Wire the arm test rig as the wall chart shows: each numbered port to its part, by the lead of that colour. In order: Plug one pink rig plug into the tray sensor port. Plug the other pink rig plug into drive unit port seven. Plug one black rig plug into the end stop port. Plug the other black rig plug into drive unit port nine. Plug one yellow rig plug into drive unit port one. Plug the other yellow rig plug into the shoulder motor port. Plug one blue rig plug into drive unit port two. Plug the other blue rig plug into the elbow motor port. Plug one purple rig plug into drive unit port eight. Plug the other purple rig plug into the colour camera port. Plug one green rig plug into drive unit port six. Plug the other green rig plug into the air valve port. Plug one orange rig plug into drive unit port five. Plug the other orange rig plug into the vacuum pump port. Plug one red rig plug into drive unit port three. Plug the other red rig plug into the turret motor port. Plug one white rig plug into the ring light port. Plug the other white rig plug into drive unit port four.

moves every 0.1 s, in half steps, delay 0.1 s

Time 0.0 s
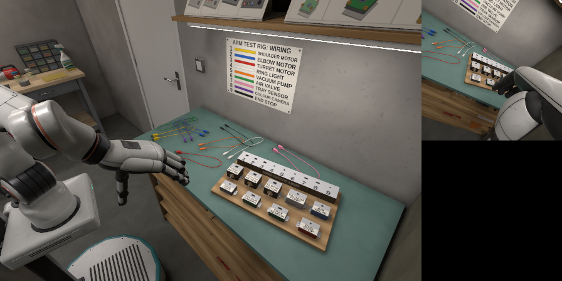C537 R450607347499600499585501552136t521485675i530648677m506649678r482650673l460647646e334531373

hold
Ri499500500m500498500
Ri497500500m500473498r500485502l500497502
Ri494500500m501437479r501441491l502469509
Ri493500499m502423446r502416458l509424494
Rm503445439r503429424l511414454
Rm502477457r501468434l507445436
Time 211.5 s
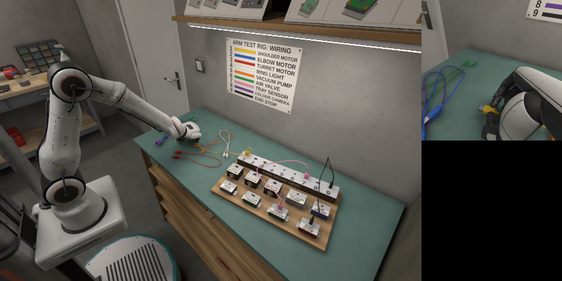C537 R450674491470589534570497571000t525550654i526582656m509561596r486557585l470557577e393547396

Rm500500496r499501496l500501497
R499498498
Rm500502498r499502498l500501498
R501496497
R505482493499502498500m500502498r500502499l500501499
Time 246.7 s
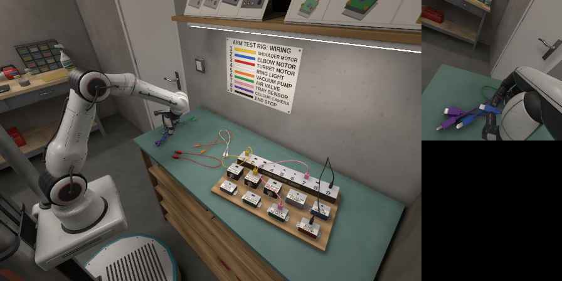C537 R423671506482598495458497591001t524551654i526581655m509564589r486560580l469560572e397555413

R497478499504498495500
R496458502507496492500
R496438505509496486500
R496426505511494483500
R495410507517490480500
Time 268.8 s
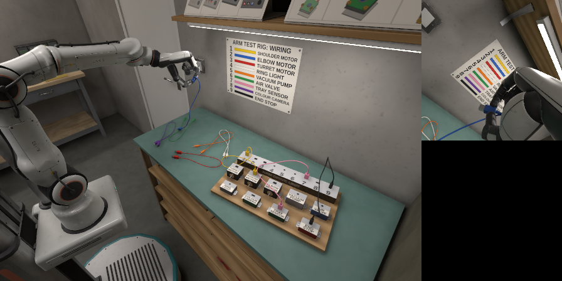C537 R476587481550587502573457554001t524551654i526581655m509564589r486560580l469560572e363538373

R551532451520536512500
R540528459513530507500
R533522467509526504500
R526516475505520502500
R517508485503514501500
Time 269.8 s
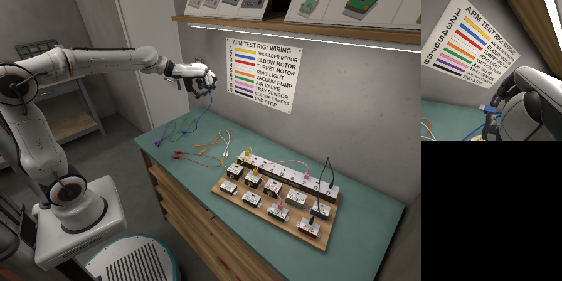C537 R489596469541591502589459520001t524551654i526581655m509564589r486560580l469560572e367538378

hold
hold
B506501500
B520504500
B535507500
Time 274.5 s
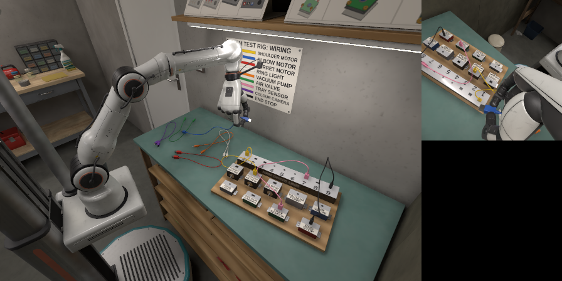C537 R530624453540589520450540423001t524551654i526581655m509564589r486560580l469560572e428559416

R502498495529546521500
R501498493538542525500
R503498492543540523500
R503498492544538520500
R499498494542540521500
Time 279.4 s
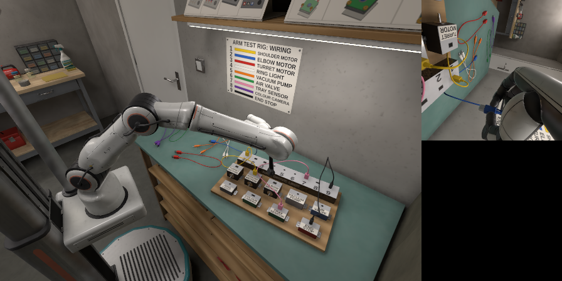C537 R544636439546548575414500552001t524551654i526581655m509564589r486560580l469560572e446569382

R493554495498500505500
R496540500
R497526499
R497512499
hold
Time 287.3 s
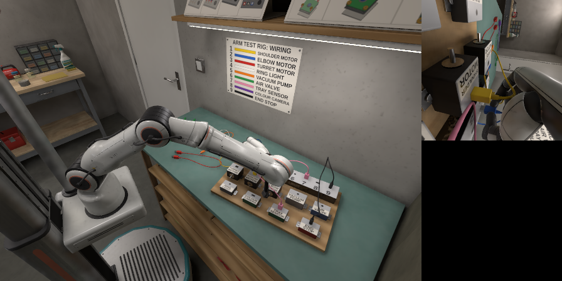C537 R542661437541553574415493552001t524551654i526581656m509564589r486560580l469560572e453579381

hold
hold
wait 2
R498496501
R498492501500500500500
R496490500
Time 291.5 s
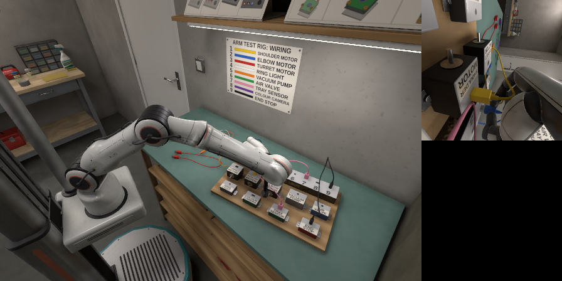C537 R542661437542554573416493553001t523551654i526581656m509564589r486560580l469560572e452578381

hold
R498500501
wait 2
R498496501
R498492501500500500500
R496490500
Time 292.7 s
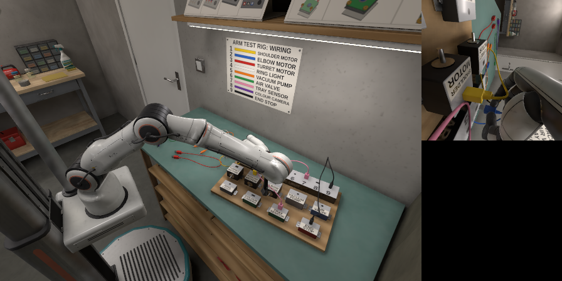C537 R542658437542554573416493553001t524551654i526581656m509564589r486560580l469560572e452577381

hold
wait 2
R497500499499500498500
R500504500498500496500
R500506500498500496500
R500506500
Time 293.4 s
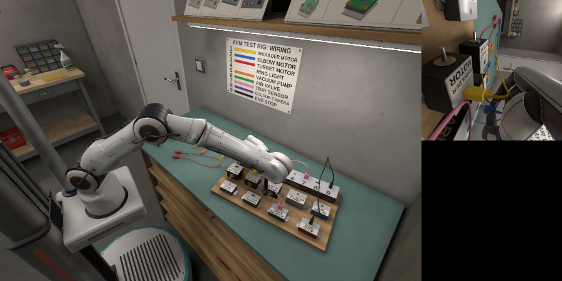C537 R542659437543554573416495553001t524551654i526581656m509564589r486560580l469560572e451577381

R497504499
R497506499
R497506499
R496506502497500499500
R495508503
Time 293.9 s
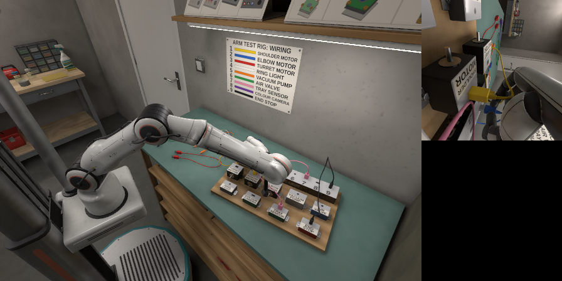C537 R542660437543554572416495554001t524551654i526581656m509564589r486560580l469560572e452577381

R496506502
hold
hold
R496506502
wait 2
R496508500
R497510499
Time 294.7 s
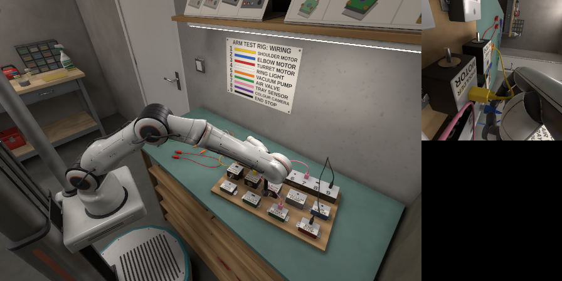C537 R542661437542555572416495553001t524551654i526581656m509564589r486560580l469560572e452577381

R497512499
R496514500
R494516501
R494518501
R496520502
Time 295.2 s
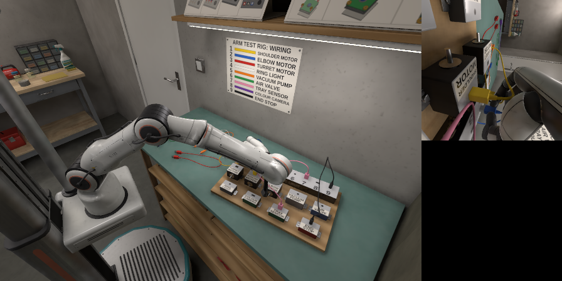C537 R542661437542554572416494553001t524551654i526581656m509564589r486560580l469560572e452577381

R498522501
R501522502
R498500501500500500500
hold
R499500503
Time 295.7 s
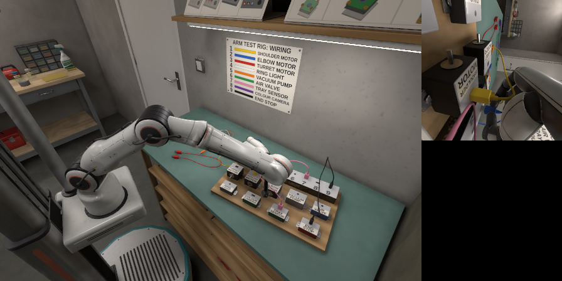C537 R541661436541555573415493553001t523551654i526581656m509564589r486560580l469560572e452578381

hold
R498500501
hold
hold
R498496501
R497492499500500500500
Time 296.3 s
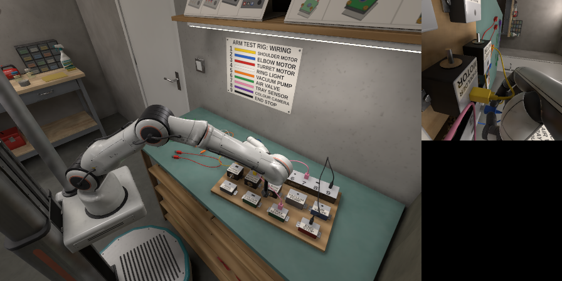C537 R542661437542554573415494553001t524551654i526581656m509564589r486560580l469560572e452578381

R497488499
R497488499
R496488502
R496490502
hold
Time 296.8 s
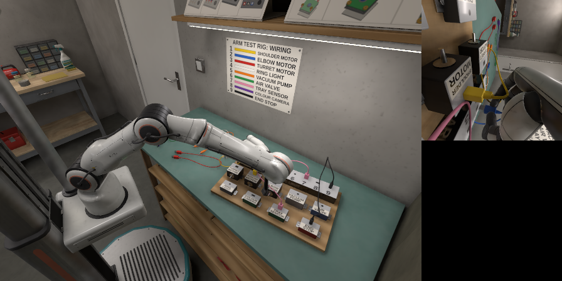C537 R542658437542555573415494553001t524551654i526581656m509564589r486560580l469560572e452577381

hold
hold
R497482499
R497462499
R497444499
R498432496
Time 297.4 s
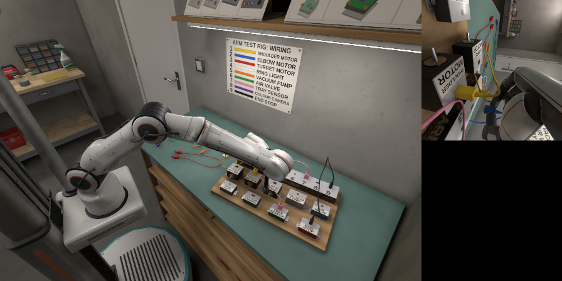C537 R542654436542554573416493553001t524551654i526581656m509564589r486560580l469560572e450575381

R504424482
R511426460
R521454428
R529486404500500500500
R532512398
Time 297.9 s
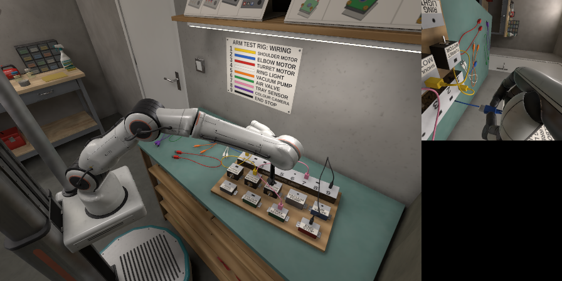C537 R544637427542555572416494553001t524551654i526581656m509564589r486560580l469560572e448573378

R532524405
R526538419
R520544435499502498500
R514544452
R509538466
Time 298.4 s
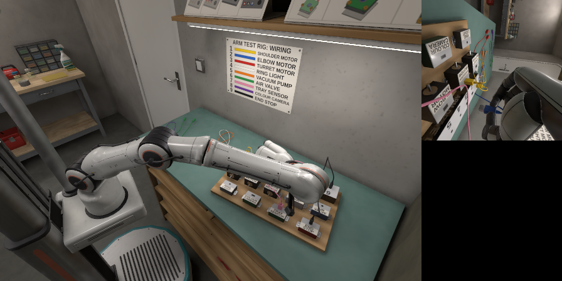C537 R553644404542555572416494553001t524551654i526581656m509564589r486560580l469560572e457590367

R506530477
R503522485
R501510493
hold
hold
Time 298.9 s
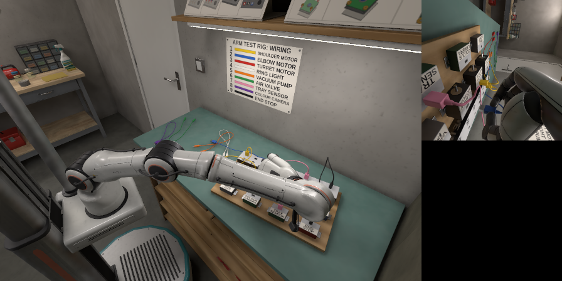C537 R555652397542555572416494554001t524551654i526581656m509564589r486560580l469560572e459598363

hold
hold
hold
hold
R496502502
R498506501502500499500
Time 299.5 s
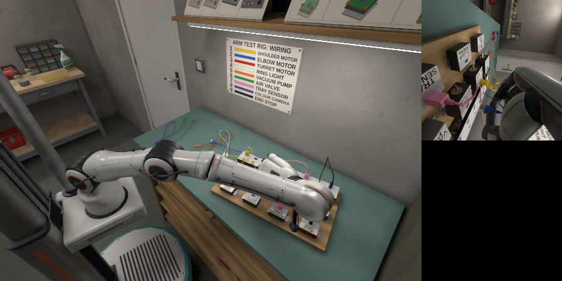C537 R555652397542555572416494554001t524551654i526581656m509564589r486560580l469560572e459598363

R498508501
R497508499
R496508502
R496510502
R496508502
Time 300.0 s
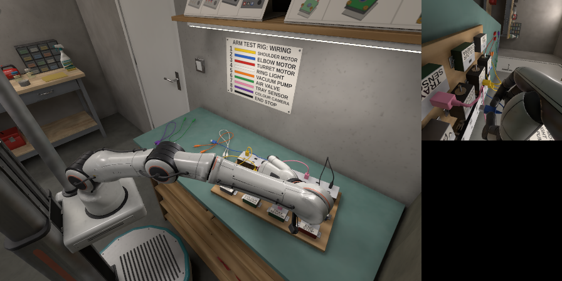C537 R555654398542554572416494554001t524551654i526581656m509564589r486560580l469560572e459599363

R498508501502500499500
R498508501
R498508501
R496506502
R496508502
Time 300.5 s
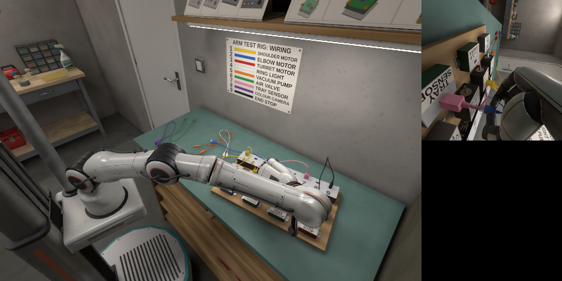C537 R555657398542554573416494554001t524551654i526581656m509564589r486560580l469560572e460600363

R498506501501502497500
R497504499
R497504499
R497506499
hold
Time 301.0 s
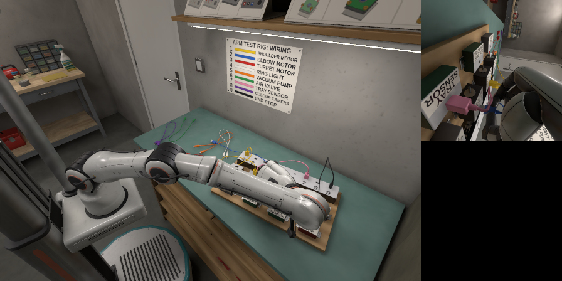C537 R555659398544553573416494554001t524551654i526581656m509564589r486560580l469560572e459600363

R497504499
hold
hold
hold
hold
R496500502
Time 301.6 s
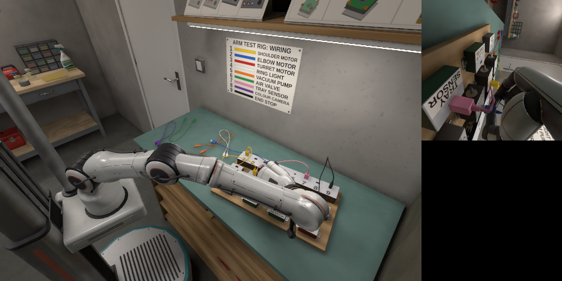C537 R555660398544553573416494554001t524551654i526582656m509564589r486560580l469560572e460600363

hold
R497500499
R499502498
R498504496
R496508497
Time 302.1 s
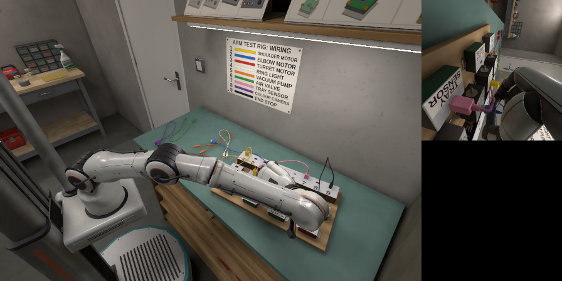C537 R555660398544553573416494554000t524551654i526582656m509564589r486560580l469560572e460601363

R494510501
R496508500
R497506499
R499508498
R502510499
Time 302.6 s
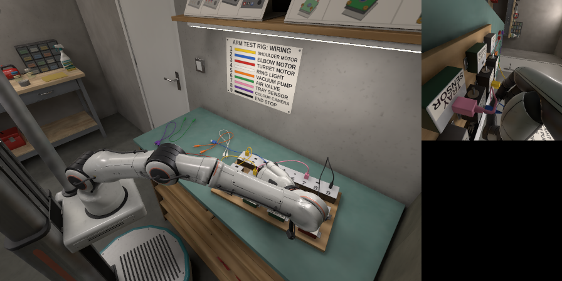C537 R555661398544553573416494554000t523551654i526582656m509564589r486560580l469560572e460601363

R500510500
R496512502
hold
R496512502
R497512499
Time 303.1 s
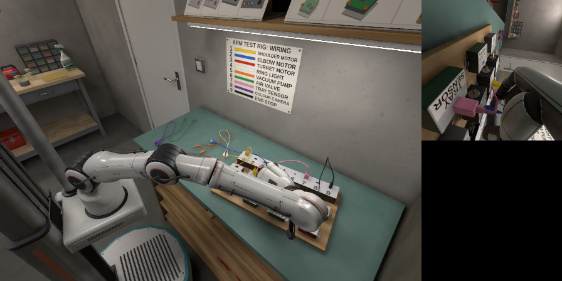C537 R555662398544553573416494555000t523551654i526582656m509564589r486560580l469560572e460601363

R501514497
R500514496
R496516497
hold
R497514499498498501500
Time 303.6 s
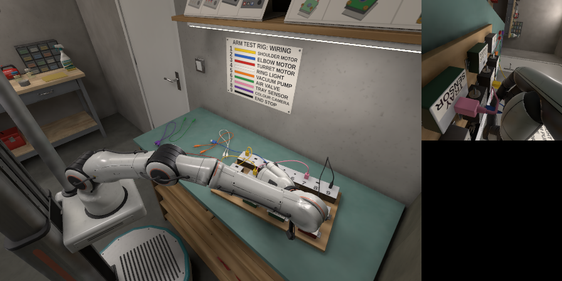C537 R555662398544553573416494554000t523551654i526582656m509564589r486560580l469560572e460601363

hold
hold
R497500499t504515493i503485492r500501500
R496494500t501505498i501494498
R496494502t500499500i500501500r500499500
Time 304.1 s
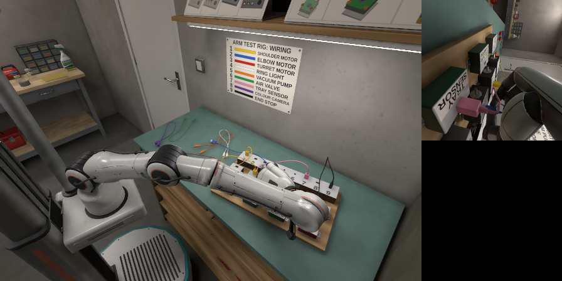C537 R555662398543554573416494554001t523551654i526582656m509564589r486560580l469560572e460602363

R498494501r500499500
Rt500499499i500502499
R495494498t500498499i500502499
R490484489t500494501i499505500m500499503r500500502l500499502
R484470479t500494501i499506501m500499508r500497504l500500504
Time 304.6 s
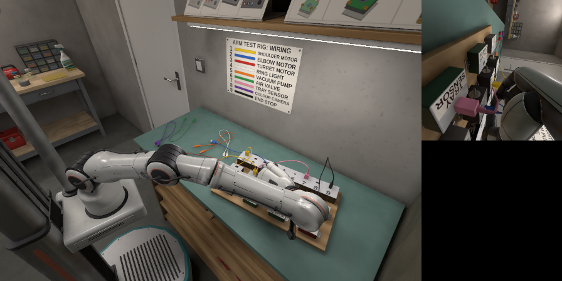C537 R554662397543553573416494554005t523548654i526585655m509564589r486560580l469560572e460601363

R483448475t501496501i499504501m500497510r500498508l500498505
R483432480497498499500t501499500m500499510l501497508
R487430489486490491500m500500508r500500504
R492438497473482483500m500500503r500500503l501500503
R497458506463474476500m500500503r500500503l501500502
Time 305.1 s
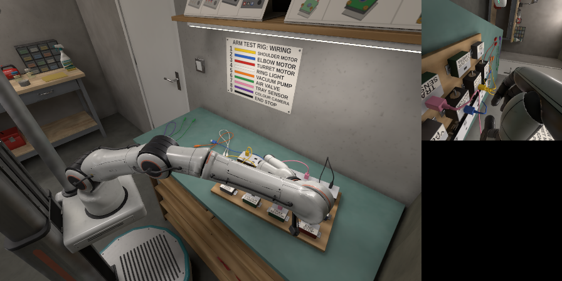C537 R551647392543556571414503550011t524543655i525590657m509561603r486557588l469556582e456592362

R497476508457470473500r500500503l501500502
R499486507453466475500r500500503
R499484507454464477500m499501501r500500503l500499502
R497486508453464479500
R497486508453462479500
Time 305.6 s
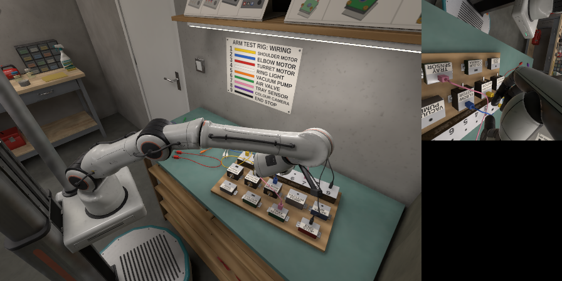C537 R551642392539572558409538514011t524543655i525590657m509561605r486557593l470556584e455584371

R497486508453458484500m500500501
R499486507454458486500
R500486509453458488500
R497488508455458492500
R498488510454456494500
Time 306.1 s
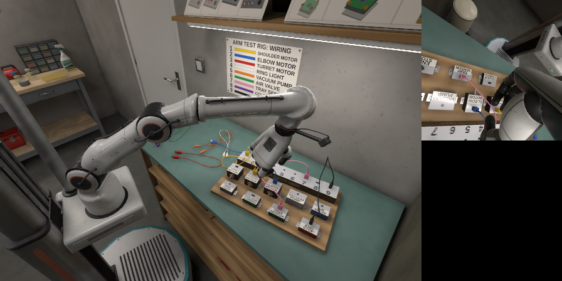C537 R551639392531587538420546460011t524543655i525590657m509561605r486557594l469555585e452578384

R499488507453456497500
R498490510455456501500
R500490509458460502500
R499490507462464504500
R499492507466470504500
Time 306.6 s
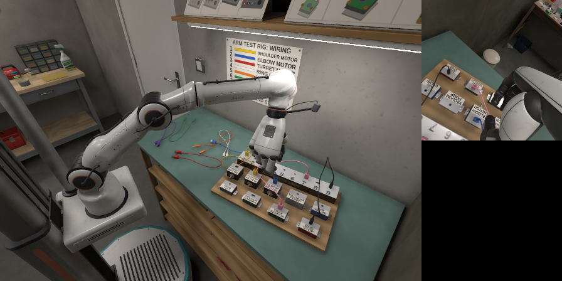C537 R551636392521597513446522419011t524543655i525590657m509561605r486557594l469555585e449575397

R498496505471476506500
R498496505478480505500
R497498504484486504500
R498498501489490501500
R498498501
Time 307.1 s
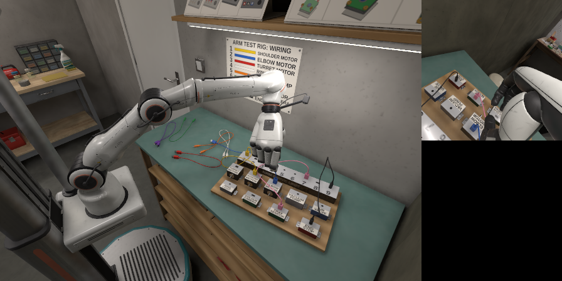C537 R551635393516599495463502407011t524543655i525590657m509561605r486557594l469555585e448574403

hold
R497498499498500501500
hold
hold
hold
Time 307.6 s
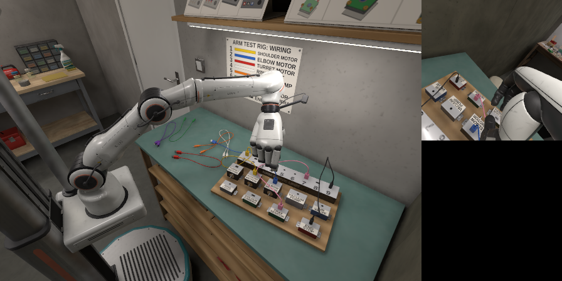C537 R551635393516599494465500406011t524543655i525590657m509561605r486557594l469555585e448574404

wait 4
R496498497 B499497500
B496487500
R498498496 B493473500
R501500493502500499500 B489460500
B486451500
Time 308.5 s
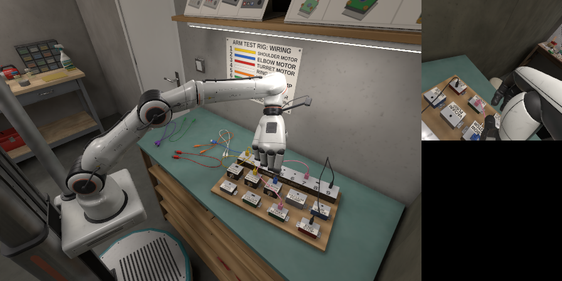C537 R553635385516598493465499406011t524543655i525590657m509561605r486557594l469555585e449574398

B485445501
B484443501
B485446500
B486450500
B488459500
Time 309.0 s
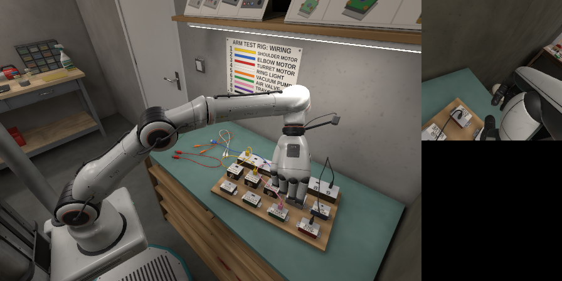C537 R562635355516599494465500406011t524543655i525590657m509561605r486557594l469555585e457574369

B491470500
B496484500
hold
hold
hold
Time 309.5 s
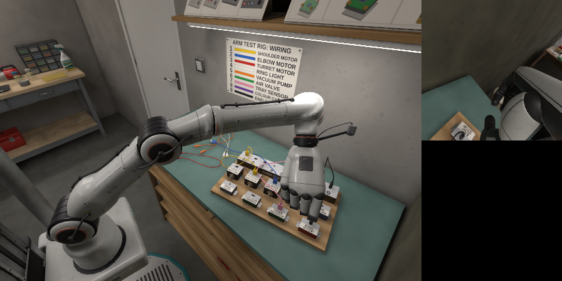C537 R565636345516599494465500406011t524543655i525590657m509561605r486557594l469555585e461574356

hold
R499498503495492503500
R499498507488484504500
R499500512485476506500
R498500514481470507500
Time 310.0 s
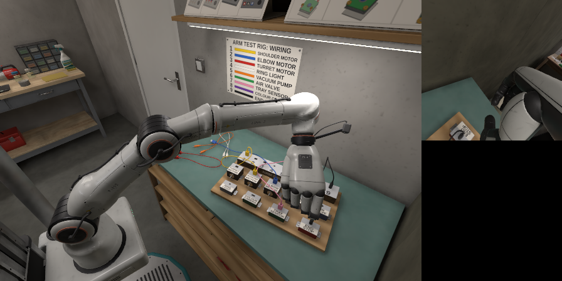C537 R565636346514598490473494404011t524543655i525590657m509561605r486557594l469555585e461573357

R495502521475462508500
R491504527472456510500
R490502532471452513500
R490502532468448517500
R490504532468448517500
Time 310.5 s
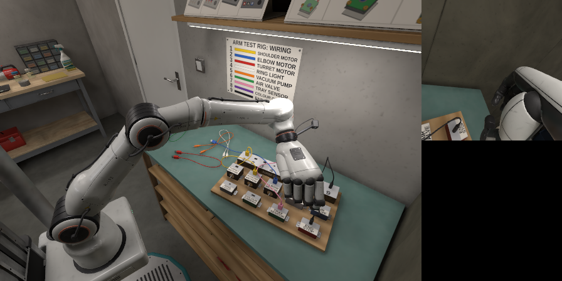C537 R564636352511595471515469406011t524543655i525590657m509561605r486557594l469555585e453567362

R490504532470448516500
R487504532470448516500
R487504532470448516500
R487506532470448516500
R487506532471448517500
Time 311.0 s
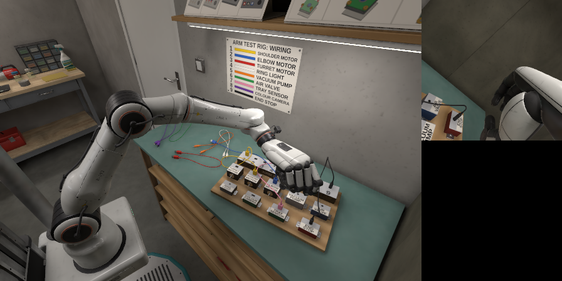C537 R562637360516585449562451439011t524543655i525590657m509561605r486557594l469555585e443559365

R485506532471448517500
R485504532473448517500
R485504532473448517500
R486504530473448517500
R486506530473448517500
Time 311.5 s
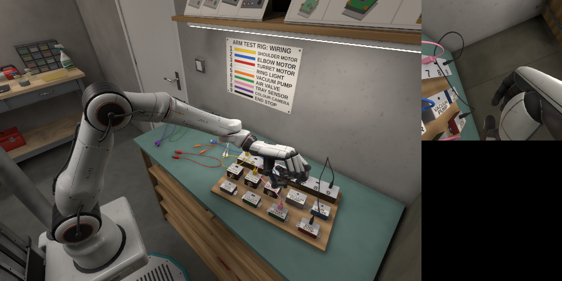C537 R559639369531571438589454492011t524543655i525590657m509561605r486557594l469555585e433551363

R485506532471448517500
R485504532473448517500
R485504532473448517500
R484504531472448515500
R485504532472448515500
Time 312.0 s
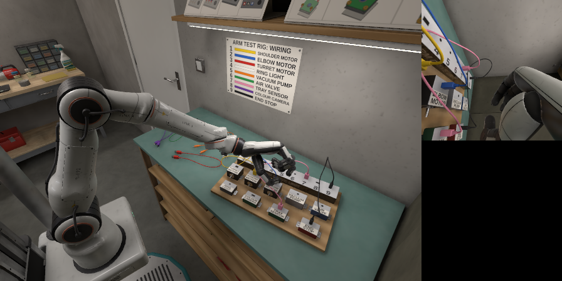C537 R556640379552559439584476548011t524543655i525590657m509561605r486557594l469555585e424546357

R483504536471450513500
R482506543472454512500
R479516556482468509500
R481524564491484505500
R487538549498494501500
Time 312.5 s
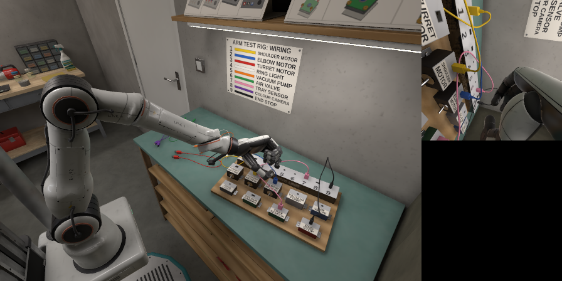C537 R551644393569551449560500580011t524543655i525590657m509561605r486557594l469555585e419543354

R494546523
R498542505
R500530500
R499514498
hold
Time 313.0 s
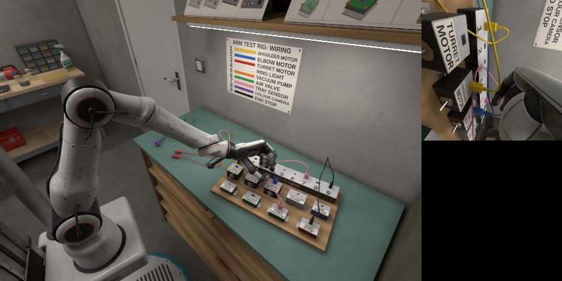C537 R550654398569551449559500581011t524543655i525590657m509561605r486557594l469555585e424547360

hold
hold
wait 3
R501496497i500499500
hold
hold
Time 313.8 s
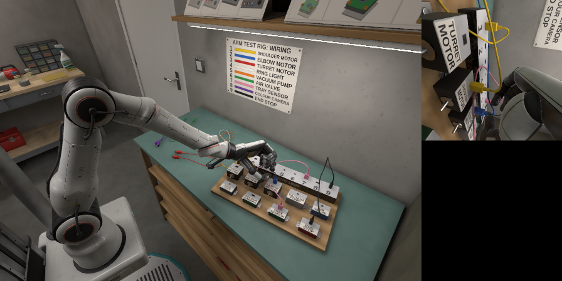C537 R550654398569551450559500581011t524543655i525590657m509561605r486557594l469555585e425547360

hold
R503508496498500501500t500501499i500498499
R508520494t501504498i501495498m500500498r500500498l501500498
R516528487t500502499i500498499m500501500r499500500l501500499
R519526484498498501500t501504499i501496499m500501497r500500497l501501497
R515520485t500499501i500501501m500500502r500500501l500500501
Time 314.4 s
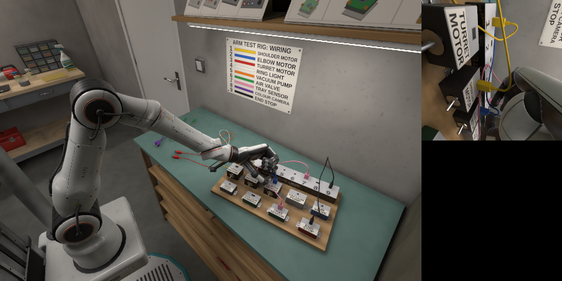C537 R553659396569551449559501581007t524546653i525587655m509562604r486557593l470555584e428548361

R511512490
Ri499503502m500500502
hold
hold
hold
